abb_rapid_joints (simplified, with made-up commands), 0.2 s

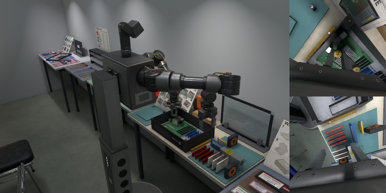R joints 96 59 -116 130 -72 -11 -105, 372 -366 232, 0 0 -100, 99 -11 0, 80. L joints 84 3 -130 88 -50 -5 -153, 471 84 83, 0 0 -100, 53 -85 0, 22. Torso joints 878. Base. Camera -601 -1277 1054, 46 78 -42, 84 -53 -7
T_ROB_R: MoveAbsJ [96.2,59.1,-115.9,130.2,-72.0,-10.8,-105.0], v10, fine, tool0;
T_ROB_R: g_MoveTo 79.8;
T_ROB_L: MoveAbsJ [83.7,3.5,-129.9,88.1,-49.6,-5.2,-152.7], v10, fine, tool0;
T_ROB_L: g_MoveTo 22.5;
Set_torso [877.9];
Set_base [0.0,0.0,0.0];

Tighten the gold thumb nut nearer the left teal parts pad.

T_ROB_R: MoveAbsJ [96.2,59.0,-115.9,130.2,-72.0,-10.8,-104.9], v10, fine, tool0;
T_ROB_L: MoveAbsJ [81.0,5.5,-124.3,87.2,-54.5,-7.5,-128.6], v150, fine, tool0;
T_ROB_L: g_MoveTo 33.5;
